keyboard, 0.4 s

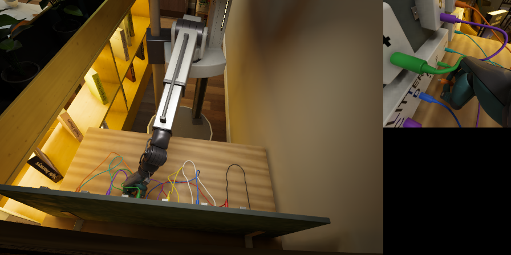R -155 852 227, 15 84 -52, -97 21 7, 0, tips 16 36 105, 19 58 104, 7 33 70, -8 29 64, -17 31 56. Base. Camera 899, 8 81 58, 100 -9 0

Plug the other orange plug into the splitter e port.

> r2 s7 e1 thumb 1 3 -2 index 1 -2 -2
